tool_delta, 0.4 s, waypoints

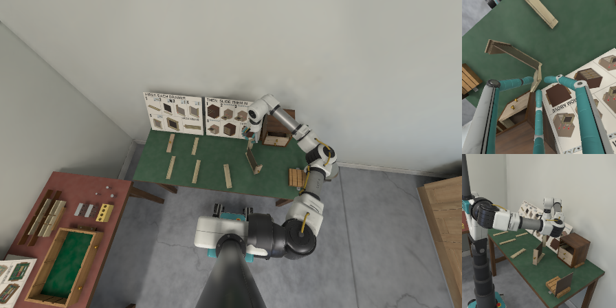R 123 945 513, 0 100 0, -34 0 94, 28, tips 0 -20 199, 17 10 200, -18 10 200. Base. Camera 1180, 0 92 40, 100 0 0

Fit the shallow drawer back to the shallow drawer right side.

R500500500500500500480t500510501i491495500m509495500 B500500500
